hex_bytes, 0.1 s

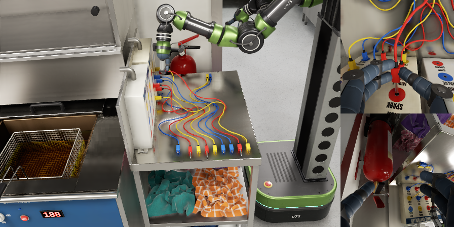R 240 735 1618, -62 73 -28, 42 0 -91, 71, tips 0 -45 145, 12 44 147, -12 44 147. L -89 696 1235, -8 98 19, -15 17 -97, 6, tips 0 10 144, 12 -12 146, -12 -14 147. Base. Camera 878, -5 60 80, 100 9 0

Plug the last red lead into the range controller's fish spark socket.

8008008008008008006E18008008008008008008008008007CA806804800800800FFF800800800800800800800800800800800800
